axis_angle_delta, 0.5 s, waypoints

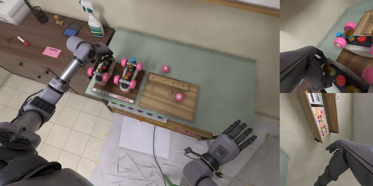R 444 -255 299, 75 -49 -44, 58 16 80, 96, tips 15 -12 123, 26 105 124, 5 106 125, -16 106 122, -40 102 103. L 511 475 157, -1 1 -100, -98 21 1, 10, tips 16 -27 108, 22 -60 109, 5 -45 63, -12 -43 56, -28 -40 51. Base. Head 33 69. Camera 207 30 869, 30 20 -93, 54 -84 0

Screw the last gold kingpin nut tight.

right position: 0.0 0.0 0.0; rotation: -0.39 -0.12 -0.91 0.1; thumb: 0.0 0.0 0.0; middle: 0.0 0.0 0.0; ring: 0.0 0.0 0.0
left position: 0.1 -0.2 0.0; rotation: -0.01 0.01 -1.00 55.5; gripper: 0.0; thumb: 0.0 -0.6 -0.2; index: -0.1 0.7 -0.3; middle: 0.0 0.0 0.1; ring: 0.0 0.0 0.1; little: 0.0 0.0 0.0
base: 0.0 0.0 0.0
head: -0.2 -0.1
